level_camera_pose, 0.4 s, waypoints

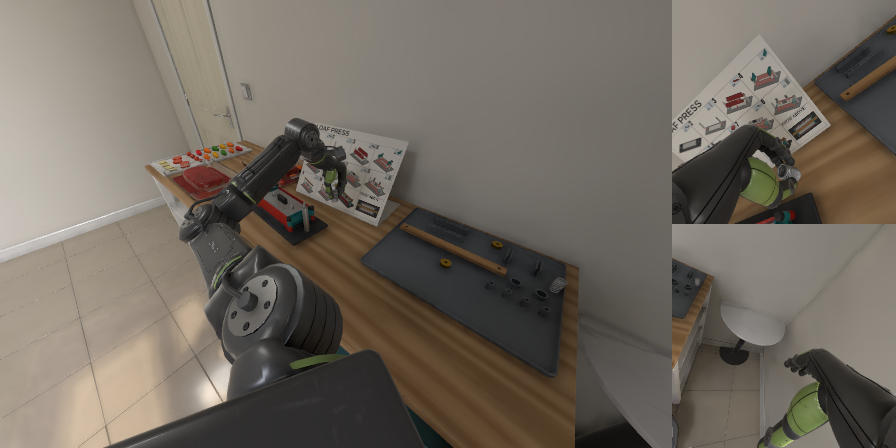R 339 131 -272, 0 100 0, 94 0 33, 96, tips 15 -12 123, 21 106 124, 4 106 125, -13 107 122, -28 104 102. L -3 349 620, -1 100 0, -64 0 -77, 14, tips 15 -30 124, 25 -58 125, 6 -60 126, -10 -42 56, -22 -42 51. Base. Head 71 37. Camera 496, 0 61 80, 100 0 0
R585533182500600500594500533096t500500500i500500500m500500500r500500500l500500500 L499587405499600500436500423014t500500500i500500500m500500500r500500500l500500500 B500500500 E500500

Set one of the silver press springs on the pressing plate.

L463587425498600500471500404000t501488497i499506498m500506497
